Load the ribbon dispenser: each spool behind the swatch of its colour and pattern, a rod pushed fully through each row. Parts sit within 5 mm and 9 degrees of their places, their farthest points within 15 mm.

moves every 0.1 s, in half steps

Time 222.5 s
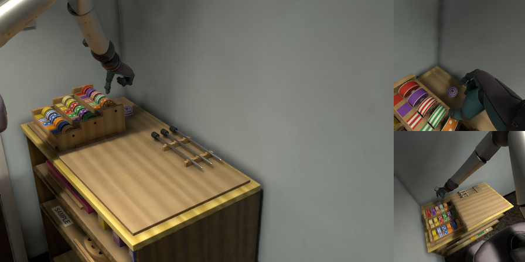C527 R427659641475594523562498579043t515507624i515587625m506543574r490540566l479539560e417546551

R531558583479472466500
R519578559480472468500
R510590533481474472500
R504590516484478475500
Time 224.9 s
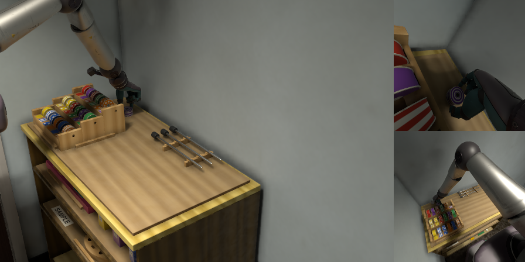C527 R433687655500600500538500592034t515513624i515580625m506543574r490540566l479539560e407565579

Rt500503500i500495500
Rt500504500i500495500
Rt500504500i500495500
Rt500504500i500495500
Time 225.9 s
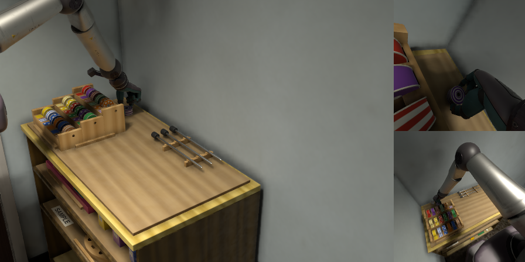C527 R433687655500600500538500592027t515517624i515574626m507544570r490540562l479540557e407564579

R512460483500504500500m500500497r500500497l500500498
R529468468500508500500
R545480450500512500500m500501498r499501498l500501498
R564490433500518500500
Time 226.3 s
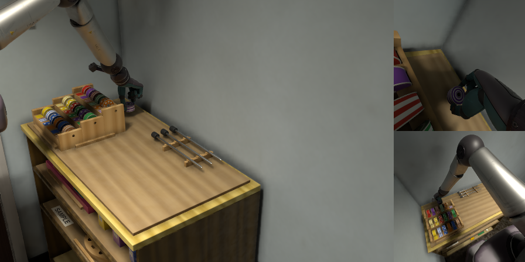C527 R437682651500600500542500591027t515517624i515574626m507544567r490540559l479540554e408559576

R575494422500522500500
R580498416500522500500
R578498417500522500500
R572500423500520500500
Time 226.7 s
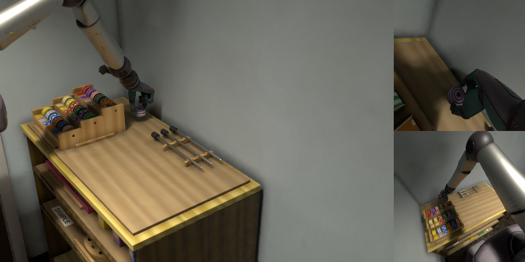C527 R449681639500600500552500585027t515517624i515574626m507545566r490541559l479541554e413558568

R563500431500518500500
R556502441500514500500
R547508449500512500500
R531520466
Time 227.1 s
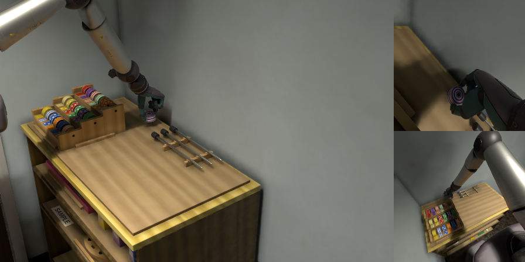C527 R459682629500600500559500580027t515517624i515574626m507545566r490541559l479541554e418558562

R518530479
R506534492500502498500
R501530496
R498520499
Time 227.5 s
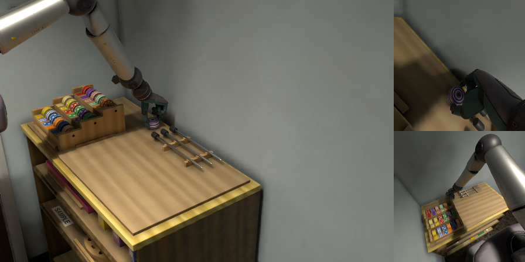C527 R461687627500600500561500579027t515517624i515574626m507545566r490541559l479541554e420562561

hold
hold
hold
hold
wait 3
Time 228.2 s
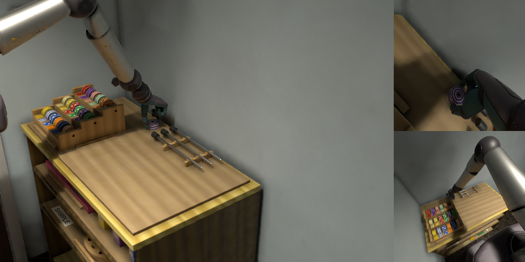C527 R461688627500600500561500579027t515517624i515574626m507545566r490541559l479541554e420563561

Re498502507
Rt500504500i501496500
R500496498t500501500i500499500
R500494498t500498500i500502500
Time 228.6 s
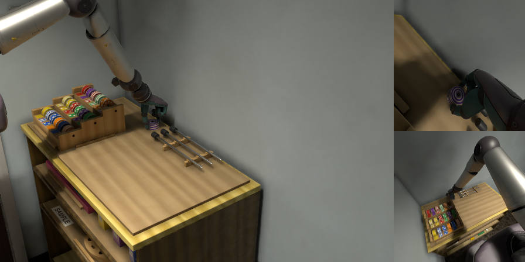C527 R461688627501600500561500579028t515516624i515574626m507545566r490541559l479541554e420563562

Rt500496500i500504500
R500488498t500491500i500511500m500500502r500500501l500500501
R500478498498502499500t500491500i500511500m500499505r500499503l500498502
R498472499493504496500t500495500m500499505r500498503l501498503
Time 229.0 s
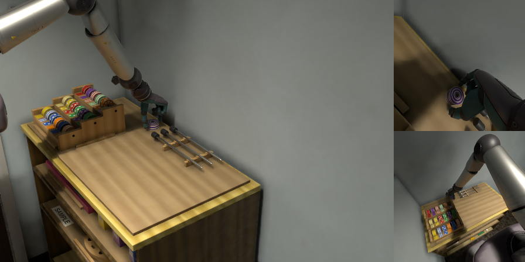C527 R461686627501600499561500579042t515507624i515586626m507544570r490540561l478539555e419562562

R496472501485506491500m500499505r500498503l501499503
R494478501478510487500r500500502
R495484503472514480500m500500502r500500502l500500502
R495486505467516475500
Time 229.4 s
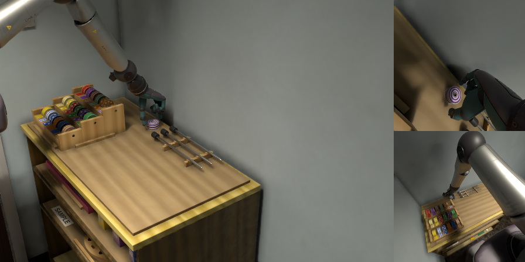C527 R460684626507599487566505575043t515507624i515587626m507543573r490539564l479539558e406557576

R496486509464516472500r500500502l500500502
R497484511464516470500e292588642
R498482515464516470500r500501501e302618615
R496484516464518470500r500501501e321638585
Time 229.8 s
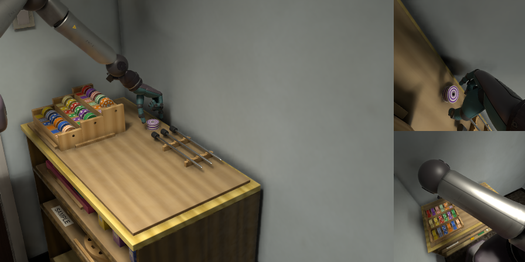C527 R460682627519592467573509567043t515507624i515587626m506543574r490540565l478539560e376567599

R496488516462518470500m500500501
R493492514462518470500
R493496512462516470500
R492500510462516470500
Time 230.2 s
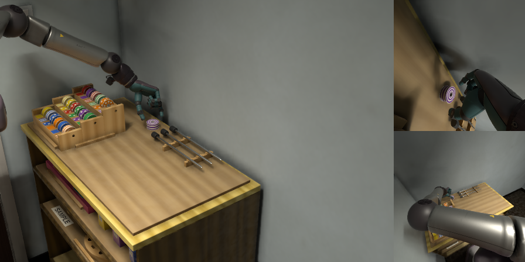C527 R460681628527582449580510559043t515507624i515587626m506543575r490540566l478539560e355590607

R494504508464516472500
R495508505467516473500
R497510503470514477500
R496510501475510481500
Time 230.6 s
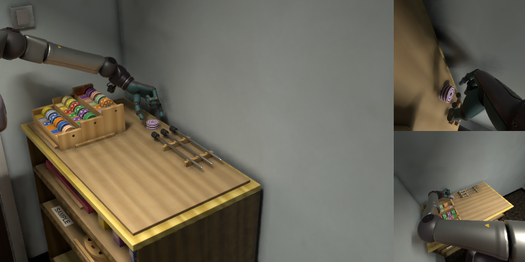C527 R459682629533564431587508549043t515507624i515587626m506543575r490540566l478539560e351607605

R495508497482508486500
R497504497487506491500
R500502498
hold
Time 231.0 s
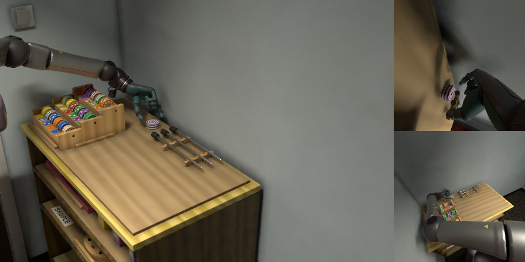C527 R459682629534557425589507546043t515507624i515587626m506543575r490540566l478539560e353613604

hold
hold
hold
R501518498t500504500i500497500
R501536498
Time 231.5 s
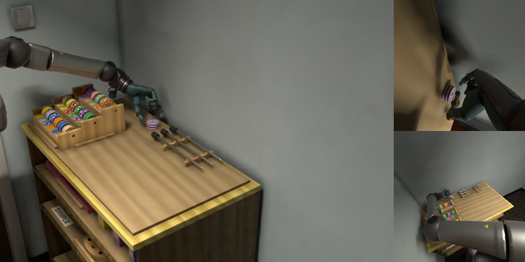C527 R459683629534557425589507546042t515508624i515586626m506543575r490540566l478539560e354614603

R501542498t500504500
R501532498t500504500i500497500e519512495
R500518498i500496500
Rt500503500
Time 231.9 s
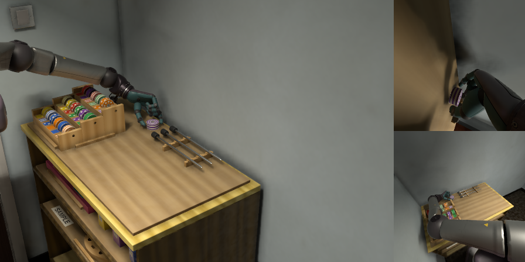C527 R459689629534557425589507546034t515513624i515581626m506543575r490540566l478539560e356617603

Rt500503500i500496500
Rt500503500i500495500
Rt500504500i500494500
Rt500504500i500494500
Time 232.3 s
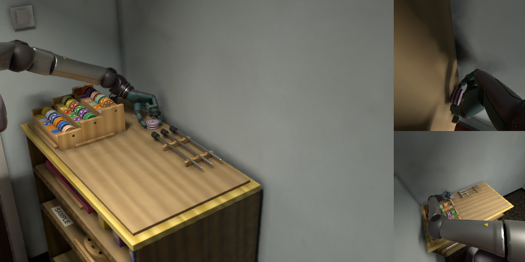C527 R459689629534557425589507546028t515517624i515576626m507543575r490540566l478539560e357617603

Rt500504500i500493500
R500496498t501502500i501496499
R500486498t501506499i501493498m500500497r500500498l501501498
R501470498502500501500r500500497l501500497
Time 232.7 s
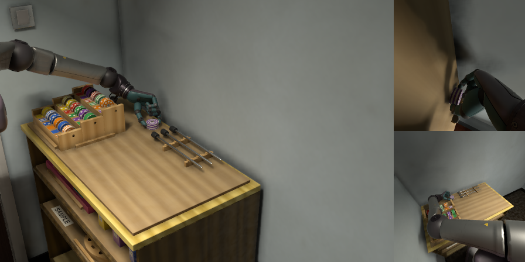C527 R459688629534557425589507546027t515517625i515573625m507543573r490540565l479539559e356616603

R501448498510498506500t500508499m500500497r500500497l501500497
R501430496519498510500m500500497r500500497l500500497
R494418493527496516500m500500497r500500497
R487412491534496522500
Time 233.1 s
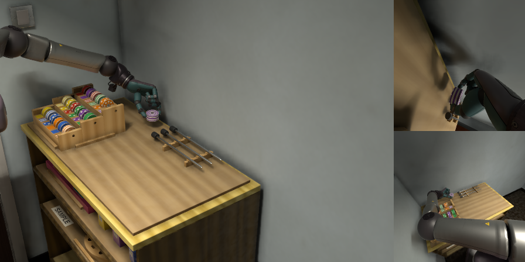C527 R460680629532564430588507547026t515517624i515574625m507543570r490540561l479539556e352606605

R472412486539496525500i501493499m500500497r500501498l500501498
R456412482542496527500
R439416478542494527500
R426416475544494526500m500501499r500501499
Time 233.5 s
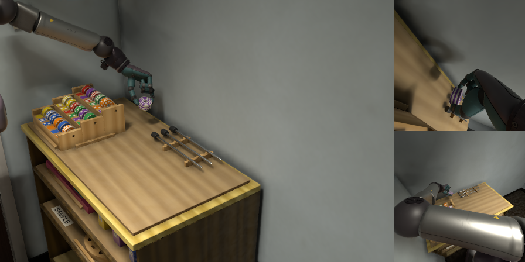C527 R454667628523582447585509551026t515517624i515574625m507543567r490541559l478540554e348579606

R417420473544494526500
R412422470542496527500
R413430472542496527500
R419438471542496527500
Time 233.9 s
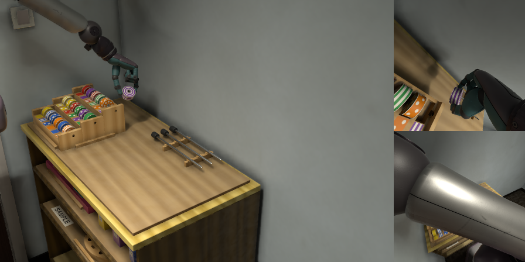C527 R440655625512594469583508556027t515517624i515574625m507544566r490541559l478540554e348549596

R428452475542496529500
R438464476542494527500
R454478480539494525500
R465490484536494522500
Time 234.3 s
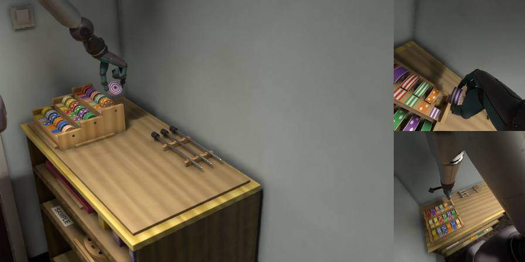C527 R428650621496600493579507560027t515517624i515574625m507544566r490541559l478540554e364527577

R476500487534496520500
R485510491531496519500
R494518493531496519500
R499524496531496519500
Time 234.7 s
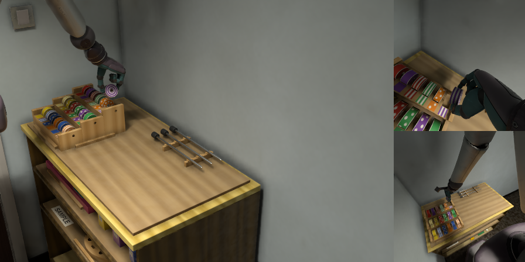C527 R426651621487599508578505563027t515517624i515574625m507544566r490541559l478540554e388523559

R501528496534496520500
R501530498531496519500
R503530497527498518500
R501528498522498513500
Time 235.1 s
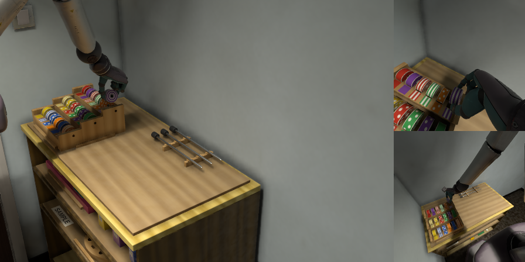C527 R426657621476594524576503565027t515517624i515574625m507544566r490541559l478540554e411533542

R500528498515500509500
R500522498
Rt502507499
hold
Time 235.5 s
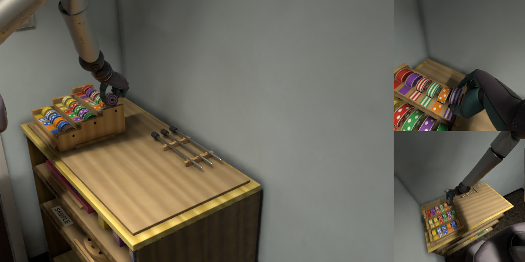C527 R426660621473592528576502565027t515517624i515574625m507544566r490541559l478540554e419541536

hold
R500500498
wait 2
R498508499500498498500
R496516499497496497500
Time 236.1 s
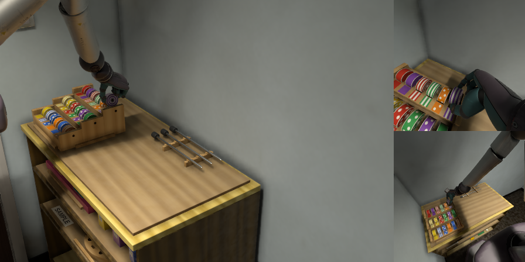C527 R426660621473592528576502565027t516517624i515574625m507544566r490541559l478540554e419541536

R492518502
R491514504
R494514501505498503500
R501518496513500509500t499507499
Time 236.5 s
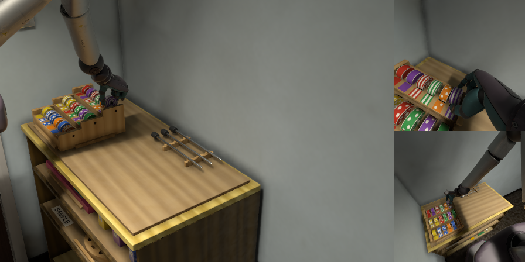C527 R425663622474593527574502567027t516517624i515574625m507544566r490541559l478540554e420543537

R507520488521500518500
R511518485528500520500
R509514487525500517500
R506512492517500512500
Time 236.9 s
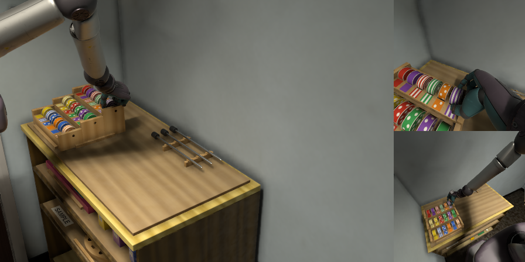C527 R426666620465586538574501567027t515517624i515574625m507544566r490541559l478540554e430558522

hold
R500504498
hold
hold
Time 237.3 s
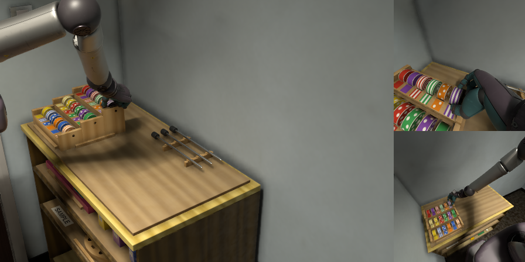C527 R426667620463583541574500567027t515517624i515574625m507544566r490541559l478540554e432563517

hold
hold
R498502499
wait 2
Rt501505500i500495500
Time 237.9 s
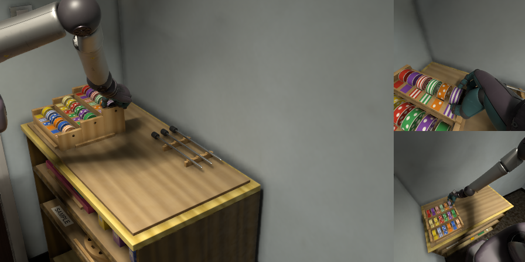C527 R426667620463583541574500567026t515518624i515574625m507544566r490541559l478540554e432563517

Rt500502500i500498500
R498498500t500499500i500501500
Rt499497500i500503500
R498496500t499495500i500505500
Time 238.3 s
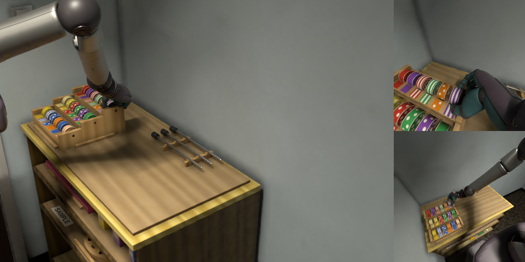C527 R426667620463583541574500567028t516516624i515575625m507544566r490541559l478540554e432563517

R498494499t499490500i500511500m500499504r500500502l500500502
R498482499t500491500i500509500m500499505l500500503
R498468499t500496500i500505500m500500506l500500503
R502448493m500500504r500500502
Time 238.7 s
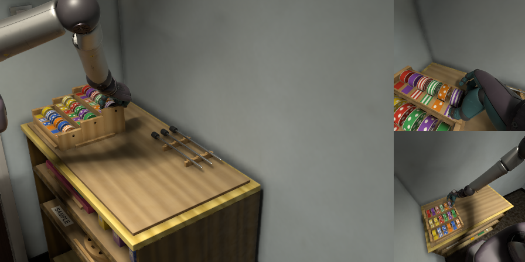C527 R426666620463583541574500567042t515507624i515585625m507543570r490541561l478540556e431561517

R505434488l500500502
R514426480m500500502r500500502
R517430475r500500502
R515450478
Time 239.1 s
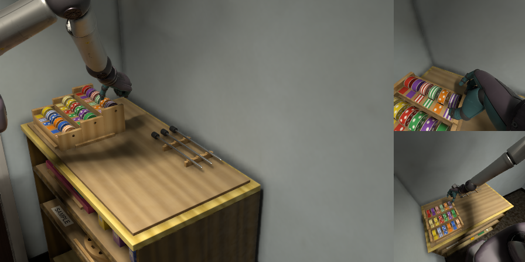C527 R428655618463583541574500567042t515508624i515586625m507544574r490541563l478540558e426551514

R509472485r500500502l501499501
hold
Rr500499501
Rr500499501
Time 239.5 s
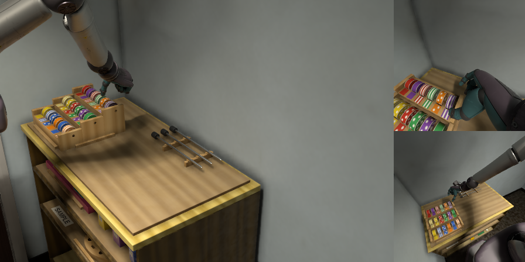C527 R429651616463583541574500567042t515508624i515586625m507544574r490540566l479539559e425549511

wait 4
R500498500
hold
hold
Ri500501500
Rt500496501i502506501m499501512
Rt500488500i505510501m498514534
Rt500483499i506516499m499536546
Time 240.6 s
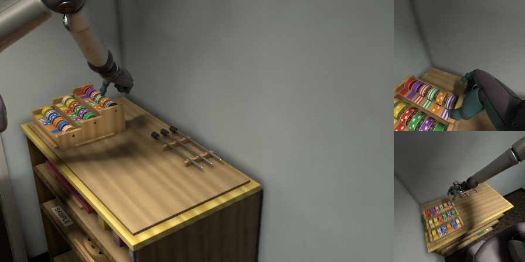C527 R429651616463583541574500567051t515503625i517592626m505545590r490540566l479539559e425549512

Rt500485498i506511499m501557536
Ri504509498m502548515
Rm501526501
Rm500510499
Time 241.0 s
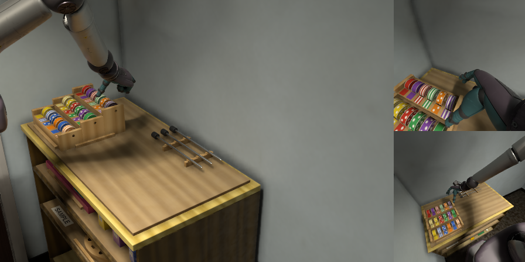C527 R429651616463583541574500567096t515488623i523605624m506603625r490540566l479539559e425549512

R498498499
R498496499500502500500t500511501i500488501m500487500
R498494499500508498500m500488500
R499494496498516499500t500514501i500488500m500488500
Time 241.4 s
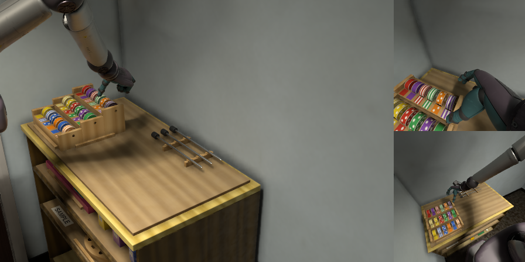C527 R429651616463583541575500566084t515496624i523595626m506595625r490540566l479539559e425548512

R503496495493526498500t500512500i500489500m500488500
R510502491491536498500t500513500i500488500m500488500
R522510488489544497500t500508500i500494500m500493500
R529518483489548497500t500505500m500499500r500500499
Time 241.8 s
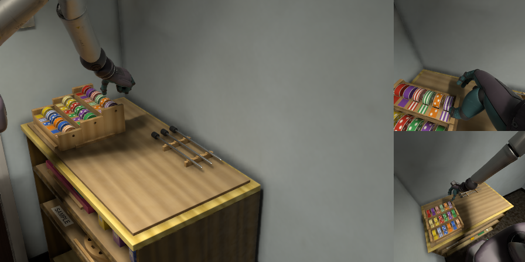C527 R431651615471585543585502552057t515511624i523583625m506583625r490540566l479539559e420540520

R535524481489550497500t500503500i500496500m500496500r499500500
R536528479489550497500t500503500
R538530478488550495500i500499500m500498500
R538532480488550495500t500506500i500497500m500497500r500500498l500500498
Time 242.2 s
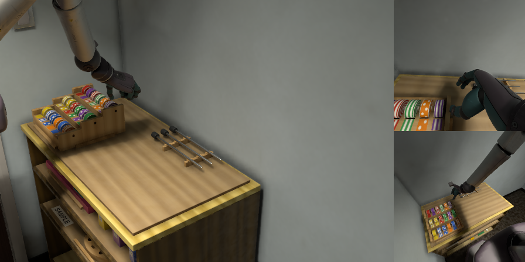C527 R437656613485588544596503527050t515514624i523580625m506579625r490540566l479539559e416536533

R538532480488550495500t500501500i500499500m500499500r500500501l500500501
R538534480489550497500t500505499i500496499m500496499r500500499l500500499
R540534480487550497500t500498500i501500500m500501500r500500501l500500501
R540534480487550497500t500498500i500501500m500501500r500500501
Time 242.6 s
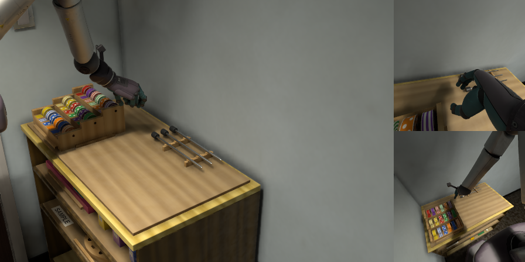C527 R444662610498591541600502500044t515518624i524577625m506577625r490540565l478539559e413537545

R541532482487550497500
R538534480487550497500
R538534480489550497500
R539534482488550495500
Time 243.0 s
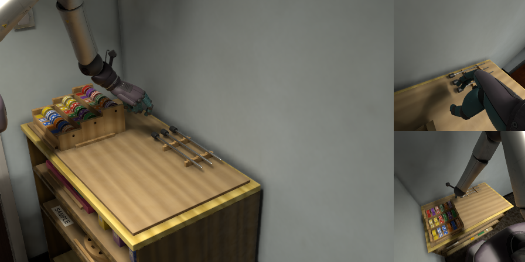C527 R451667607510594534596499472048t515515624i523579625m506578625r490540566l478539559e411541555

R539534482488550495500
R539534482487550497500
R539532482487552497500
R537532485489550497500
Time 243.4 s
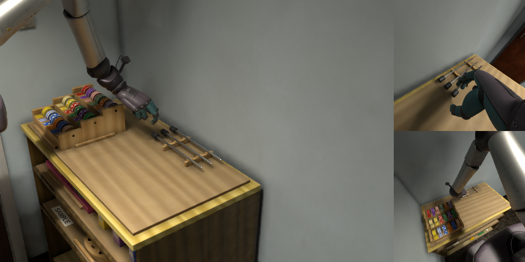C527 R458673604520595523585495447048t515515624i523579625m506578625r490540566l478539559e412549562

R534532486489548497500
R528528487491544496500
R518524491491540498500
R509518496493532498500
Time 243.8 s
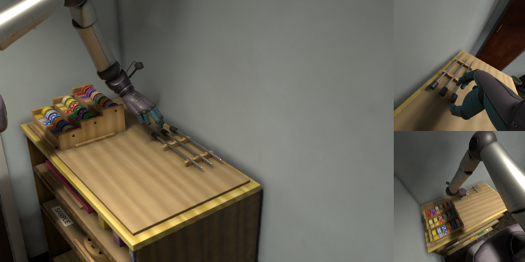C527 R463678602527596512569490428048t515515624i523579625m506578625r490540566l478539559e414558567

R502514500494524499500
R500508500496516499500
hold
R501500496
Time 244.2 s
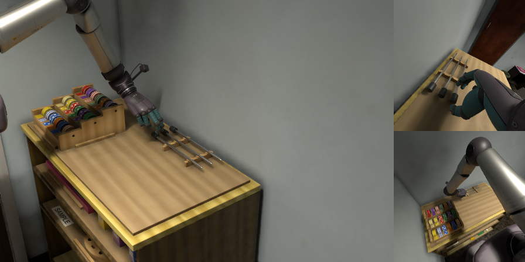C527 R464679601528596506560487421048t515515624i523579625m506578625r490540566l478539559e415563570

hold
hold
hold
hold
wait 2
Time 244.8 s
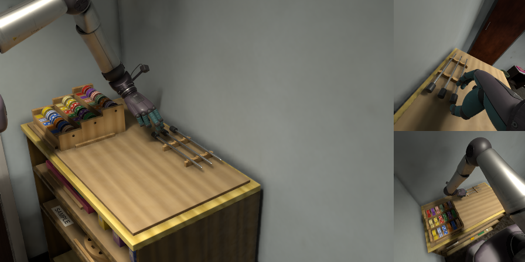C527 R464679601528596506560487421048t515515624i523579625m506578625r490540566l478539559e415563570

R500514498t500505500i500495500m500495500
R500530498
R500540498t500505500i500495500m500495500
R501540498t500504500i500495500m500495500
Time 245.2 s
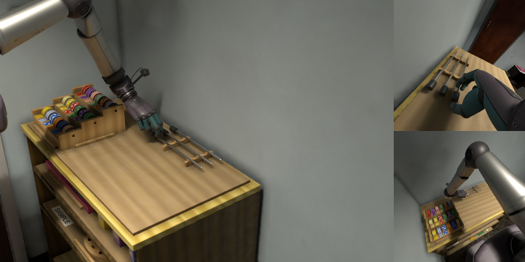C527 R464684601528596506560487421038t515520624i523573625m506573625r490540566l478539559e415566570

R501536498t500504500i500495500m500495500
R501530498t500504500i500495500m500495500
R501520498t500504500i500495500m500495500
Rt500504500i500495500m500496500
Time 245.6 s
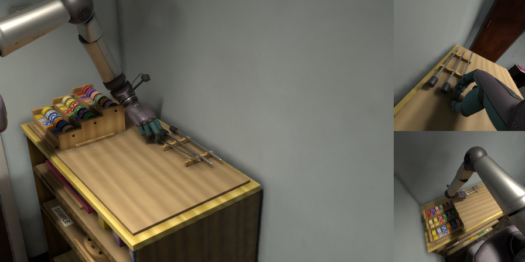C527 R465688601528596506560487421027t515525624i524567625m506567625r490540566l478539559e416570572

Rt500504500i500495500m500496500
R498504499t500504500i500495500m500496500
Rt500499500i500494500m501495500
Rt500499500i499493500m501500500
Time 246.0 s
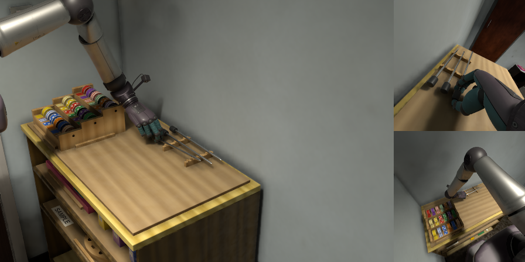C527 R465689601529596505560487421023t515526625i525564626m506563626r490540566l478539559e416571572

Rt500508498i499496498m500497498r500500499
Rt501517495i498494497m499495497r500500497l501500498
Rt502523493i498491496m499492497
Rt502521494i498490497m500492497r500500497l501501497
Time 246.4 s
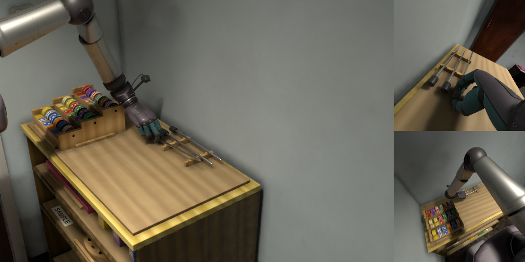C527 R464689601528596506560487421020t515528624i524564625m506563625r490540564l479539558e416571572

Rt502519494r500500497
Rl501500498
R500498498i498489497m500491497r500500497l500500498
R500490498
R500478498r500501497l500500498
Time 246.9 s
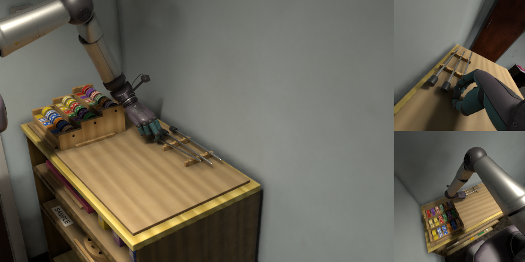C527 R464688601528596506560487421020t515529624i524564626m506563625r490540560l479540554e416571572

R500462498
R500450498r500501498l500501498
R501458498
R499474496
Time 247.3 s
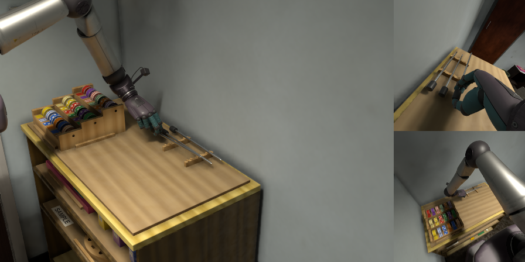C527 R464682601528596506560487421020t515529624i524564626m506564625r490541557l478541552e415565570

R500488498t502518495r500501499l500501499
hold
hold
Rr500501499
